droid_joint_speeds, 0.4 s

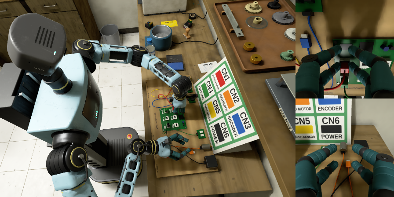R joints 26 60 -63 139 -20 -72 173, 480 -180 113, 94 1 -34, 1 -100 0, 26, tips 19 -21 131, 19 21 131, -19 21 131, -19 -21 131. L joints 63 17 -67 83 62 -100 149, 496 45 46, 0 1 -100, 0 -100 -1, 10, tips 19 13 131, 19 -13 131, -19 -14 131, -19 14 132. Torso joints 653. Base. Camera 349 -366 879, -1 51 -86, 99 -9 -7

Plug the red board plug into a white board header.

[0.00, 0.00, 0.00, 0.01, -0.01, 0.00, 0.00, 0.77, 0.000, 0.000, 0.000, 0.000, 0.000, 0.000, 0.000, 0.000, 0.000, 0.000, 0.000, 0.000, 0.00, 0.00, 0.01, 0.02, 0.00, -0.02, 0.01, 0.79, 0.000, 0.019, -0.002, 0.000, -0.018, -0.001, 0.000, -0.024, 0.002, 0.000, 0.025, 0.000, 0.000, 0.000, 0.000, 0.000]
